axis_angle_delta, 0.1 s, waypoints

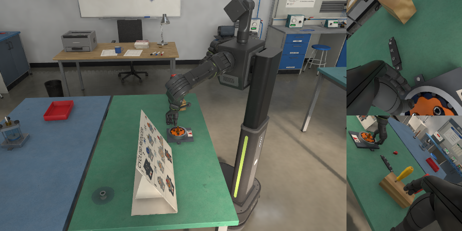R 372 -149 241, 0 0 -100, 42 91 0, 81, tips 12 -10 103, 20 89 104, 5 89 105, -8 34 55, -19 34 49. L 281 308 57, -21 16 -96, -83 49 26, 15, tips 10 -23 104, 17 -50 105, 2 -51 106, -9 -36 47, -18 -35 43. Base. Camera -482 1275 854, 54 -67 -51, -78 -63 0

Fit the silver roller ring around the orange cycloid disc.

right position: 0.0 -0.1 0.0; rotation: -0.76 -0.65 0.10 0.2; thumb: 0.0 0.0 0.0; middle: 0.0 0.0 0.0; ring: 0.0 0.0 -0.1; little: 0.0 0.0 -0.1
left position: 1.1 -0.4 4.3; rotation: -0.45 0.23 -0.86 0.1; gripper: 1.4; thumb: 0.1 -0.3 0.0; index: 0.1 -0.2 0.0; middle: 0.2 0.0 0.0; ring: 0.0 0.2 0.2; little: 0.0 0.0 0.2
